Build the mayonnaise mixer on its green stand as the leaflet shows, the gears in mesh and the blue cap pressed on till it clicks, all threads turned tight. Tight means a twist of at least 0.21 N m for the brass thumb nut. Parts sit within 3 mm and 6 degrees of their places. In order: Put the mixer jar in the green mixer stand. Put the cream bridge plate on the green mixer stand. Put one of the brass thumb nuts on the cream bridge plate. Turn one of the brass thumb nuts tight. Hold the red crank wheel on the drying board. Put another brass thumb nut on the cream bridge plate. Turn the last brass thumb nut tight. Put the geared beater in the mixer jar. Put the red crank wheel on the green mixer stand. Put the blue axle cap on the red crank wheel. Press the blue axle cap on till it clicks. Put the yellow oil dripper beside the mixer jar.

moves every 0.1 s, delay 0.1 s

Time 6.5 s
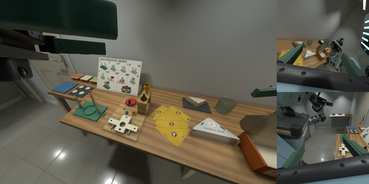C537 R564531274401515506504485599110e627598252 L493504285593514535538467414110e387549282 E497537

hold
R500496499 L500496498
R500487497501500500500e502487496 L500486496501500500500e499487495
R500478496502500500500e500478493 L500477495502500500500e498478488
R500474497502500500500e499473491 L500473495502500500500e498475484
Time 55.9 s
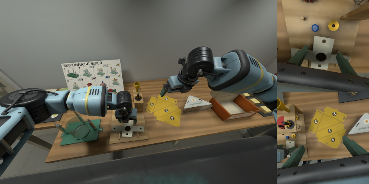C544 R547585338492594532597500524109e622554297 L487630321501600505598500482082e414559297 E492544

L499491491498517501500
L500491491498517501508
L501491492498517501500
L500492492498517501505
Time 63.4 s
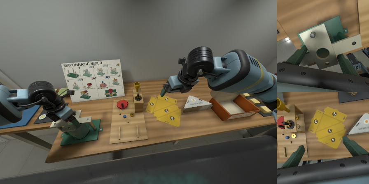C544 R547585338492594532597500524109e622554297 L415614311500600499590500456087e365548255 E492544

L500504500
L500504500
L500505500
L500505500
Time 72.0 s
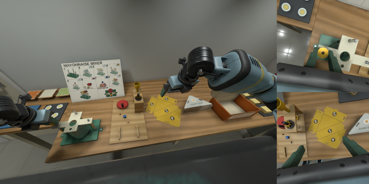C544 R547585337492594532597500524109e622554297 L395608308492594533598501520029e357548227 E492544

L501502500
L501504500501500500500
L500505500
L500505500
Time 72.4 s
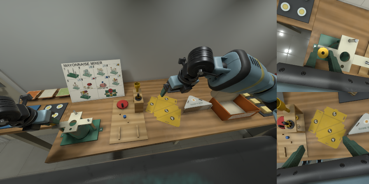C544 R547585337492594532597500524109e622554297 L396609308492594533598501520029e357548226 E492544

L500505500
L500505501
L500505500
L500505500
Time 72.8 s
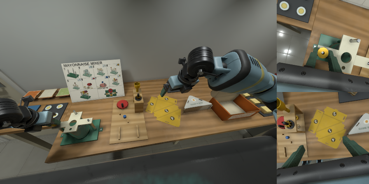C544 R547585337492594532597500524109e622554297 L396612308492594533598501520029e357549227 E492544

L501503500
L500500500
hold
hold
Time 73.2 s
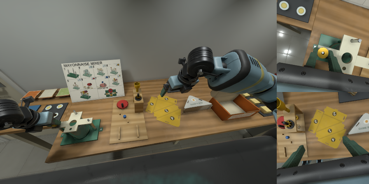C544 R547585337492594532597500524109e622554297 L396612308492594533598501520029e357549226 E492544

hold
hold
hold
L501500500500500500515
hold
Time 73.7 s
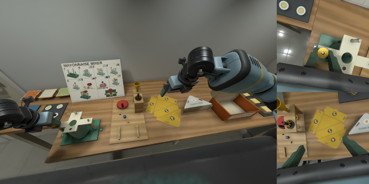C544 R547585337492594532597500524109e622554297 L396612308492594534598501520030e357549227 E492544

hold
hold
hold
L499501500497500499500
L499501500493500498500
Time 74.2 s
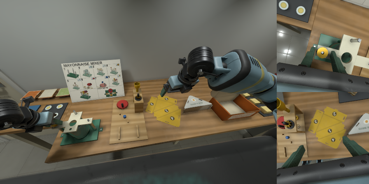C544 R547585337492594532597500524109e622554297 L396612308492594533598501520044e357549227 E492544

L500501501489500498500
L500501500486500497500
L500502499485500496500
L500502499485500497500
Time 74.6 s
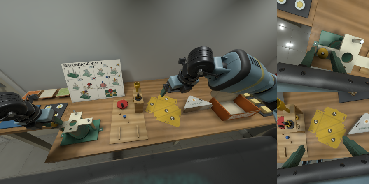C544 R547585337492594532597500524109e622554297 L395613308496599516598501520044e358549235 E492544

L501501500488500498500
L501500500492500498500
L500500500496500499500
hold
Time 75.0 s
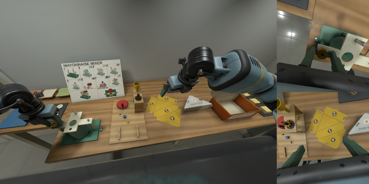C544 R547585337492594532597500524109e622554297 L396613308500600500598500520044e360549240 E492544

hold
L500500500500500500481
hold
hold
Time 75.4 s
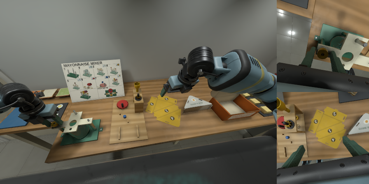C544 R547585337492594532597500524109e622554297 L396613308500600500598500520030e360549241 E492544

hold
L500500500500502500500
L500500500500518500494
L500500500500537500500
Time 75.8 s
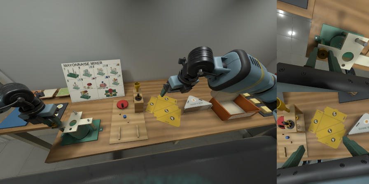C544 R547585337492594532597500524109e622554297 L396613308500600500600500501029e360549241 E492544

L500500500500548500500
L500500500500551500500e500497500
L500500500500551500500
L500500500500551499500
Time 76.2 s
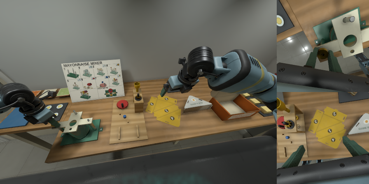C544 R547585338492594533597500524109e622554297 L396613308499600500579500439029e360549241 E492544

L500500500500551499500
L499500500500551500500
L499500500500551500500
L499500500500551500500e500497501
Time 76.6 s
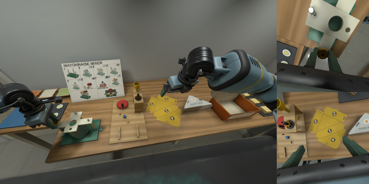C544 R547585337492594532597500524109e622554297 L396613308500600500514500401029e359549241 E492544

L499500501500551500500
L499500501500551500500
L499500501500552500500
L499500501500552500500
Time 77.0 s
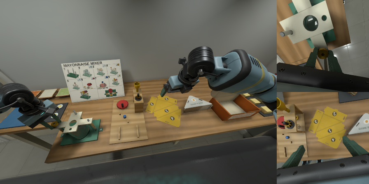C544 R547584337492594533597500524109e622554297 L396613308500600500433499426029e360549240 E492544

L500500501500552500500
L501500500500551500500e500497500
L501500500500551500500
L500500500500550500500
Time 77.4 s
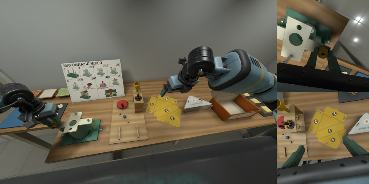C544 R547585337492594533597500524109e622554297 L396613308500600500401500484028e360548241 E492544

L500500500500534500500
L500500500500514500500
hold
hold
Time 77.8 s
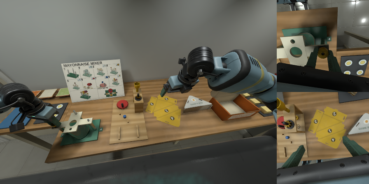C544 R547585337492594532597500524109e622554297 L396613308500600500401500515028e360549241 E492544

L500500500500499500514
hold
hold
hold
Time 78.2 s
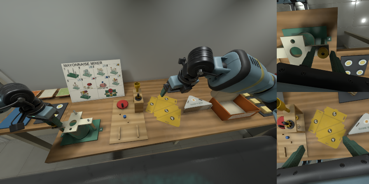C544 R547585337492594532597500524109e622554297 L396613308500600500401500514042e360549241 E492544

L500500500500499500500
L500500500500482500500
L500500500500461500500
L500500500500449500500e500498500
L500500500500447500500
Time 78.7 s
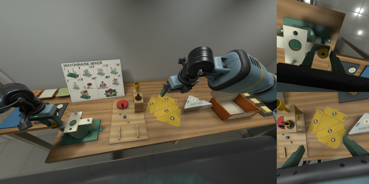C544 R547585337492594533597500524109e622554297 L396613308500600500410500457042e360549241 E492544

L500500500500447500500
L500501499500446500500
L500500500500446500500
L500499500500447500500e500498501
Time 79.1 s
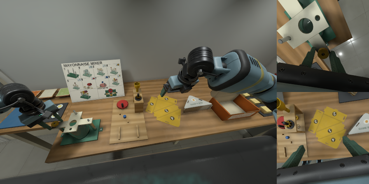C544 R547585337492594532597500524109e622554297 L396613308500600500459500409042e360549241 E492544

L500500500500447500500
L500500500500447500500
L500499500500447500500
L500500500500447500500
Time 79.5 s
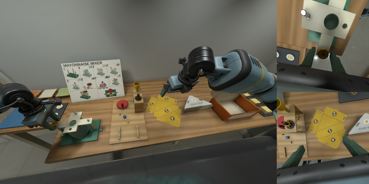C544 R547584337492594533597500524109e622554297 L396613308500600500537500407042e360549240 E492544

L500501500500447500500e501498501
L500500500500446500500
L500499500500446501500
L500501499499446500500
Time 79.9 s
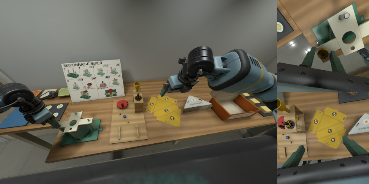C544 R547585338492594532597500524109e622554298 L396613308500600500593500463042e360549241 E492544

L500500501500447500500
L500500500500447500500
L500500500500447500500e500498501
L500500500500447501500
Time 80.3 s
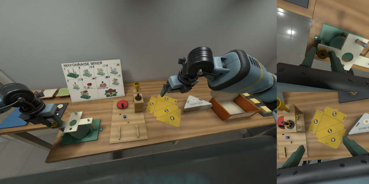C544 R547585337492594532597500524109e622554297 L396613308500600500587500550042e360549240 E492544

L500500500500446501500
L500500500500447500500
L500500500500447500500
L500500500500447500500e500498500
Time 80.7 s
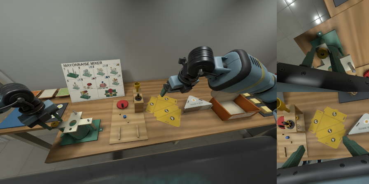C544 R547585337492594533597500524109e622554297 L396613308500600500534500594042e360550240 E492544

L500500500500447500500
L500500500500448500500
L500500500500464500500
L500500500500486500500
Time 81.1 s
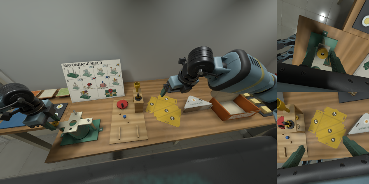C544 R547585337492594532597500524109e622554297 L396613308500600500465500594042e360549240 E492544

hold
L500500500499500500484
hold
L500500500500500500500
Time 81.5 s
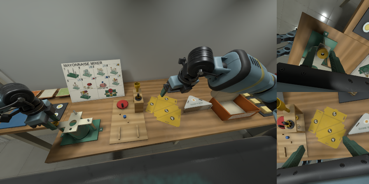C544 R547585337492594532597500524109e622554297 L396613308500600499463501593030e360549241 E492544

hold
L500500501500502500500
L500500501500518500494
L500500501501539500500
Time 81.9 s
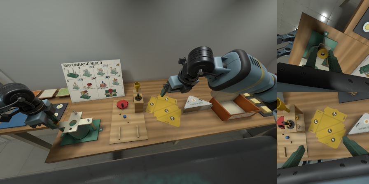C544 R547585337492594532597500524109e622554297 L396613308500600499473501596029e360549241 E492544

L500500501501551500500
L500500501500554500500e500497500
L500500501500554500500
L500500501500554499500
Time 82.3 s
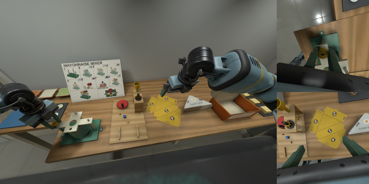C544 R547585338492594533597500524109e622554298 L396613308499600499558501582029e360549241 E492544

L500500501500553499500
L500500501501553499500
L500500501501553499500e500497500
L500500501500553500500
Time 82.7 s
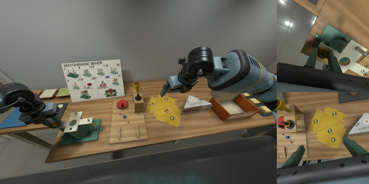C544 R547585338492594532597500524109e622554298 L396613308500600499597500525029e360549241 E492544

L500500501500553500500
L500500501500553499500
L500500501501554499500
L500500501501554499500
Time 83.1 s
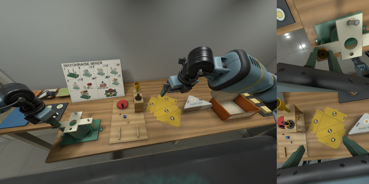C544 R547585337492594532597500524109e622554297 L396613308500600499585500447029e360549241 E492544

L500500501500553500500e500497501
L500500501500553500500
L500500501500553499500
L500500501500553499500
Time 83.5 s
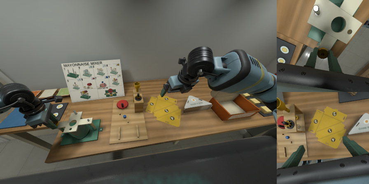C544 R547585337492594532597500524109e622554297 L396613308500600500511500401029e360549241 E492544

L500500501500553500500
L500500501500554500500
L500500501500554500500e500497501
L500500501500553500500
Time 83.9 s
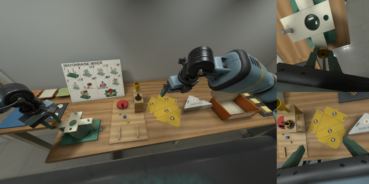C544 R547585337492594532597500524109e622554297 L396613308499600499444499417029e360548241 E492544

L500500501500553499500
L500500501500554499500
L500500501500553500500
L500500501500552500500e500498500
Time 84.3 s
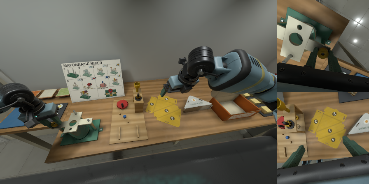C544 R547585337492594533597500524109e622554297 L396613308500600499402499482029e360549241 E492544

L500500501500536500500
L500500501500514500500
hold
hold
